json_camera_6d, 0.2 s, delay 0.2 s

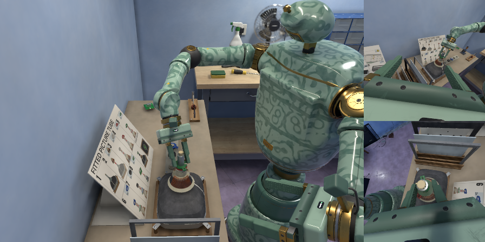R -3 137 883, 23 97 -3, -92 21 -33, 38. L 151 154 505, -77 -5 64, 61 -38 70, 110. Base. Camera 1620, -1 -83 -56
{"right": {"position": [-0.003, 0.137, 0.883], "rotation": [0.311, -0.101, -0.945, -0.922, 0.209, -0.325], "gripper": 0.038}, "left": {"position": [0.151, 0.154, 0.505], "rotation": [-0.205, -0.924, -0.323, 0.610, -0.379, 0.696], "gripper": 0.110}, "base": [0.000, 0.000, 0.000]}

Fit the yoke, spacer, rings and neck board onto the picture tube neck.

{"right": {"position": [-0.003, 0.138, 0.884], "rotation": [0.317, -0.103, -0.943, -0.919, 0.214, -0.332], "gripper": 0.055}, "left": {"position": [0.151, 0.155, 0.505], "rotation": [-0.205, -0.924, -0.323, 0.610, -0.379, 0.696], "gripper": 0.110}, "base": [0.000, 0.000, 0.000]}
